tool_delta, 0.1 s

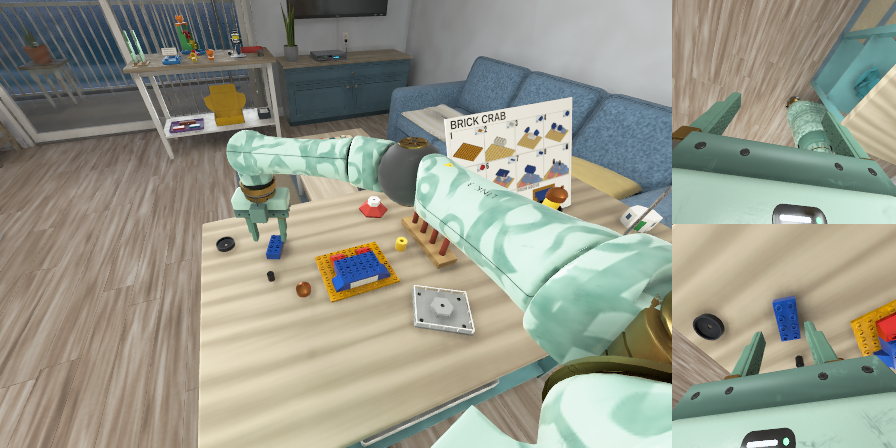R -155 445 456, 0 100 0, 100 0 0, 54. L -553 216 56, 0 100 0, 83 0 56, 110. Base. Camera 1279, 0 67 74, 100 0 0

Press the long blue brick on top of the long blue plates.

R500500501500500500500 L500500500
